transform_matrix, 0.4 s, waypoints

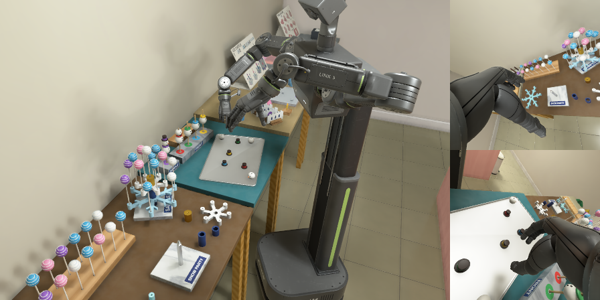R 361 -337 128, 0 0 -100, 8 100 0, 44, tips 13 11 104, 20 68 105, 5 68 105, -9 34 55, -18 32 50. L 427 375 532, 0 0 -100, -100 0 0, 81, tips 13 10 103, 18 -89 104, 3 -90 105, -11 -90 102, -24 -88 86. Base. Camera 638 1276 1058, -13 -82 -56, -99 16 0
right matrix: -0.996 0.084 0.004 0.361 0.084 0.996 -0.001 -0.337 -0.004 -0.001 -1.000 0.128; gripper: 0.044; thumb: 0.013 0.011 0.104; index: 0.020 0.068 0.105; middle: 0.005 0.068 0.105; ring: -0.009 0.034 0.055; little: -0.018 0.032 0.050
left matrix: 0.001 -1.000 -0.001 0.427 -1.000 -0.001 -0.001 0.375 0.001 0.001 -1.000 0.532; gripper: 0.081; thumb: 0.013 0.010 0.103; index: 0.018 -0.089 0.104; middle: 0.003 -0.090 0.105; ring: -0.011 -0.090 0.102; little: -0.024 -0.088 0.086
base: 0.000 0.000 0.000

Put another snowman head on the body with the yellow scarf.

right matrix: -0.846 -0.533 -0.002 0.266 -0.533 0.846 -0.003 -0.358 0.004 -0.002 -1.000 0.080
